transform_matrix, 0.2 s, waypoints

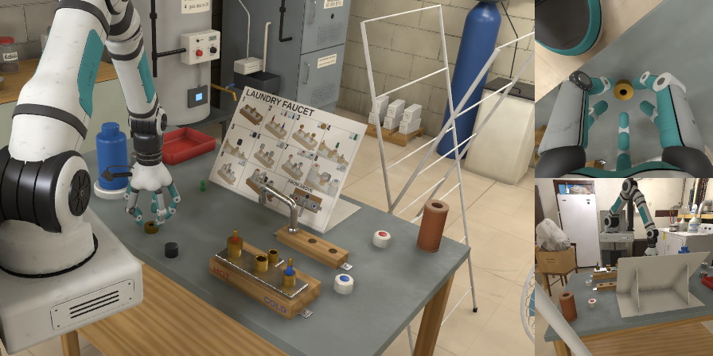R 402 346 895, 0 0 -100, 97 26 0, 55, tips 0 -35 146, 34 -11 147, 21 29 146, -21 29 146, -34 -11 147. Base. Camera -124 -728 1609, 57 69 -45, 79 -61 6
matrix: -0.256 0.967 0.001 0.402 0.967 0.256 0.000 0.346 0.000 0.001 -1.000 0.895; gripper: 0.055; thumb: 0.000 -0.035 0.146; index: 0.034 -0.011 0.147; middle: 0.021 0.029 0.146; ring: -0.021 0.029 0.146; little: -0.034 -0.011 0.147
base: 0.000 0.000 0.000

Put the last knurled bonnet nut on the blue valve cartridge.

matrix: -0.255 0.967 0.004 0.401 0.967 0.255 -0.001 0.345 -0.002 0.003 -1.000 0.877; thumb: 0.000 -0.036 0.146
